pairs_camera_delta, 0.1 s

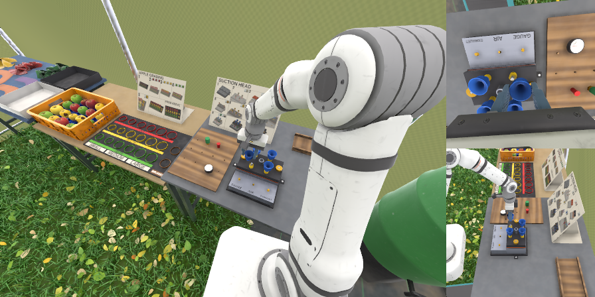R 115 25 719, 0 64 77, -92 -31 26, 40. Base. Camera 737, 0 -64 -76

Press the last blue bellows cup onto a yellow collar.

position x=+16 y=+11 z=-1 rotation rx=-0.1 ry=+0.1 rz=-0.1 grip=-39 | base forward=+0 left=+0 turn_left=+0.0
